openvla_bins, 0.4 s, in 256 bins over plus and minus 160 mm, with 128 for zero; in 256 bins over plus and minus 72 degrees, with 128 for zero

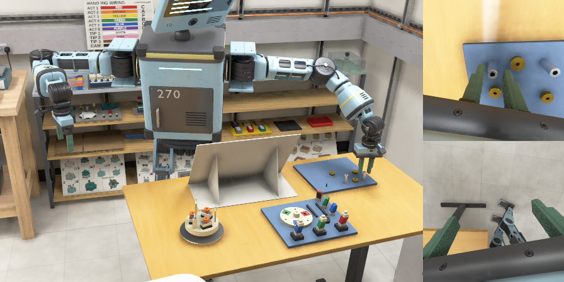R -567 5 1851, -4 89 45, -55 -39 74, 110. L 652 125 2031, -2 89 45, -100 1 -7, 27. Base. Camera 1074, 2 -89 -45

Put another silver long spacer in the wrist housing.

128 128 128 128 128 128 255 129 135 131 128 128 128 63 128 128 128
